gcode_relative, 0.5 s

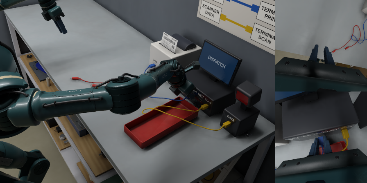R 695 -326 56, 59 -6 -80, -10 -99 0, 16. L 456 265 179, 30 -14 -94, 0 -99 15, 20. Base. Camera -53 -878 754, 52 60 -61, 77 -63 3

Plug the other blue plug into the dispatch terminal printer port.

T1 G91 G1 X11.1 Y-0.8 Z-0.7 A0.0 B0.0 C0.0 S0.0
M100 (base) -0.4 0.0 0.0
